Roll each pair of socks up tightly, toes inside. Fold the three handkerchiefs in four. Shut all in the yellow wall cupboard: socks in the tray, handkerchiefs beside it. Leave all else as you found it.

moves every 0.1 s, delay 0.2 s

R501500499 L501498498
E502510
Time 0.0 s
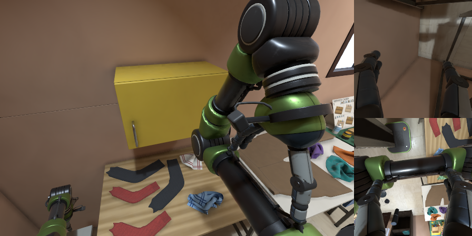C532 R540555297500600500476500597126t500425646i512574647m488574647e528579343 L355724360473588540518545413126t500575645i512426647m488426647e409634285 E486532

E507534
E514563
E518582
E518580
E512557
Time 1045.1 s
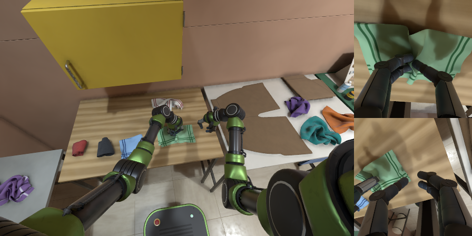C554 R541693370483598511594520473019t500482645i512517646m488518647e555656275 L497712374500600500599500516000t500506642i512492645m488493644e456642288 E491554

L500477498
L500479498
L499482498i500505498
L499487499m500505498
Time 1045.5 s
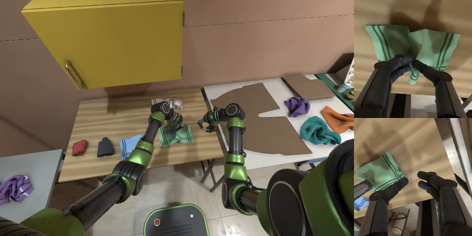C554 R541693370483598511594520473019t500482645i512517646m488518647e555656275 L497704374500600500599500516000t500506642i512493645m488493644e456643288 E491554

hold
hold
hold
hold
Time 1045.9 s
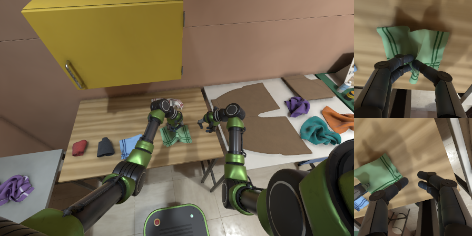C554 R541693370483598511594520473019t500482645i512517646m488518647e555656275 L497700374500600500599500516000t500506642i512493645m488493644e456643287 E491554

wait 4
L500494498
L501488497
L502482497
L503480497
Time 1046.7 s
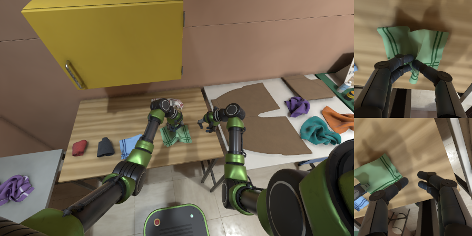C554 R541693370483598511594520473019t500482645i512517646m488518647e555656275 L497699374500600500599500516000t500506642i512493645m488493644e456643287 E491554

L503478496
L504477496
L504477496500501499500
L504477496
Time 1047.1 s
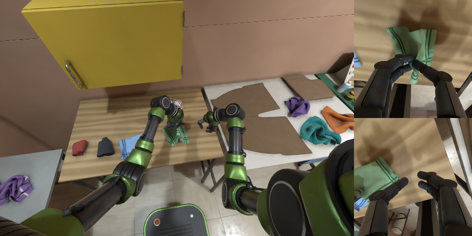C554 R541693370483598511594520473019t500482645i512517646m488518647e555656275 L498692373500600500599500516000t500506642i512493645m488493644e456643287 E491554

L505477495500500498500
L505478495500500498500
L505480495500500498500
L504482496500500498500
